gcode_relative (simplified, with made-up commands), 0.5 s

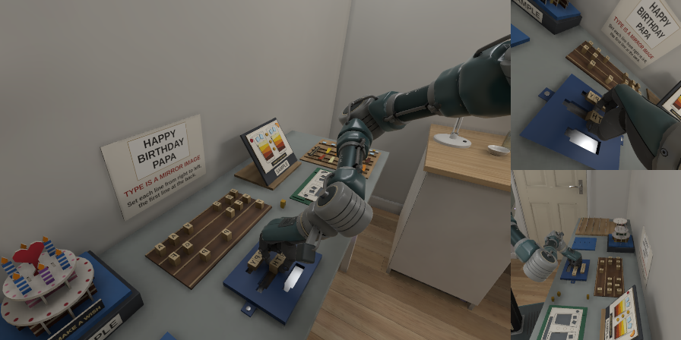R 401 -110 831, 2 0 -100, 95 -30 2, 10, tips 16 30 124, 15 64 126, 6 45 63, -10 43 56, -22 42 51. Base. Camera 344 265 1284, 24 -84 -49, -96 -28 1

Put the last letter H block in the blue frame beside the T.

G91 G1 X0.4 Y-0.2 Z6.7 A0.0 B0.0 C0.0 S22.9
M100 (thumb) -0.5 -10.6 -0.4
M100 (index) -0.1 8.4 -0.6
M100 (middle) 0.0 -1.3 7.3
M100 (ring) 0.1 -2.3 4.2
M100 (little) -0.7 -0.2 2.4
